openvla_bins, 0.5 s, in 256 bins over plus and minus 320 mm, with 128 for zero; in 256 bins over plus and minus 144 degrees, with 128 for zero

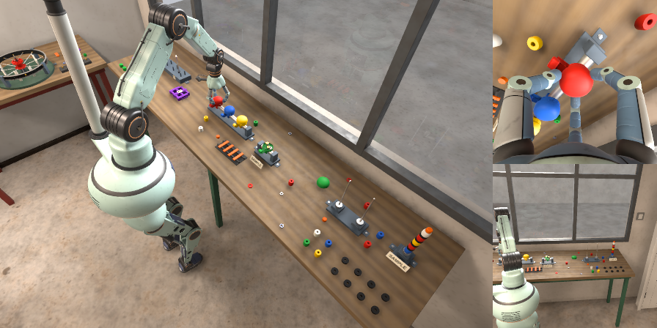R -152 -341 1507, 0 64 77, 64 -59 49, 50, tips 0 -32 146, 30 17 146, -28 17 146. Base. Camera 1021, 0 -64 -76

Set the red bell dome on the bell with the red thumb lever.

127 128 128 128 162 169 63 128 128 128 128 128 128 128 128 128 128 128 128
